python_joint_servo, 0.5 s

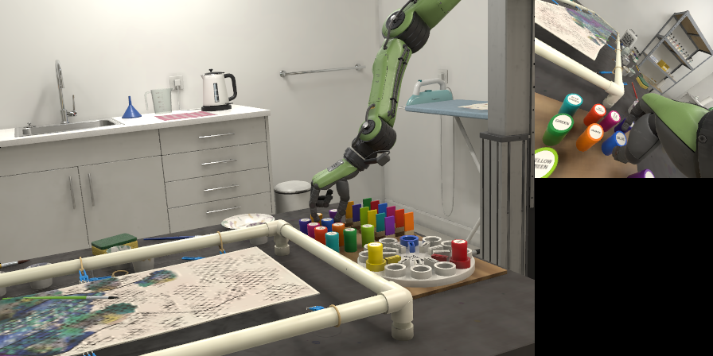R joints -32 44 56 -42 114, 65 -658 63, -10 -10 -99, -13 -98 11, 19, tips 15 23 125, 15 70 126, 6 43 74, -10 40 66. Torso joints 933. Base. Camera 1370 -1036 450, -96 18 -21, 20 98 -7
arm.servo_j([-0.550, 0.767, 0.974, -0.730, 1.995])
arm.gripper.move(0.019)
arm.move_thumb(0.015, 0.023, 0.125)
arm.move_index(0.015, 0.070, 0.126)
arm.move_middle(0.006, 0.043, 0.074)
arm.move_ring(-0.010, 0.040, 0.066)
torso.move(0.933)
base.move(0.000, 0.000, 0.000)

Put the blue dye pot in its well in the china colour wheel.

arm.servo_j([-0.509, 0.750, 0.912, -0.697, 1.961])
arm.gripper.move(0.000)
arm.move_thumb(0.015, 0.032, 0.123)
arm.move_index(0.016, 0.059, 0.124)
arm.move_middle(0.006, 0.043, 0.072)
arm.move_ring(-0.010, 0.040, 0.065)
base.move(0.000, 0.000, -0.001)
